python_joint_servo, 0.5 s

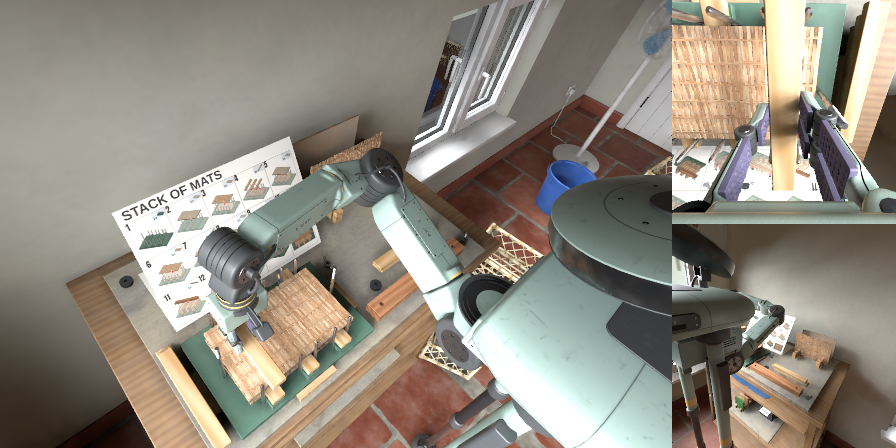R joints 7 113 -73 104 -63 99 -78, 507 343 166, 0 0 -100, -1 100 0, 29. Torso joints 618. Base. Camera 191 493 891, 43 -49 -76, -66 -75 11
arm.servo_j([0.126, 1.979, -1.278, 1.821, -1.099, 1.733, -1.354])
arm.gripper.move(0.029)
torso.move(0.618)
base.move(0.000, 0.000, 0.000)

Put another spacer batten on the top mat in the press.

arm.servo_j([0.128, 1.963, -1.293, 1.838, -1.119, 1.712, -1.350])
arm.gripper.move(0.000)
